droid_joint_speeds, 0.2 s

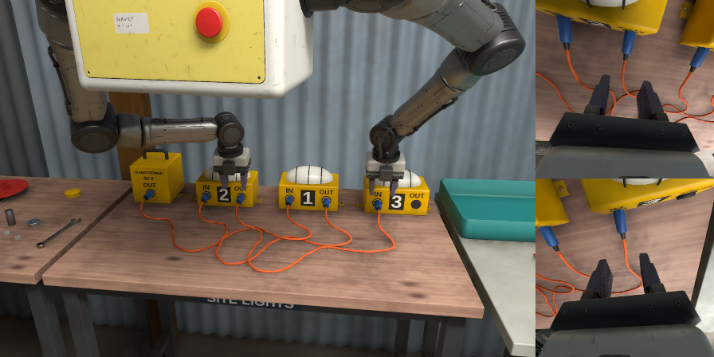R joints 72 34 -123 79 -118 37 -122, 543 -244 118, 24 4 -97, 17 -99 0, 44. L joints 27 28 -58 93 25 -78 62, 473 160 120, 25 4 -97, 17 -99 0, 44. Torso joints 599. Base. Camera -588 -300 589, 88 30 -37, 31 -95 -2

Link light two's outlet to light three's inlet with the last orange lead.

[0.08, 0.21, 0.08, 0.42, -0.22, 0.20, 0.19, 0.53, -0.05, 0.09, 0.01, 0.36, -0.01, -0.23, 0.13, 0.53, -0.001, 0.000, 0.000, 0.00]
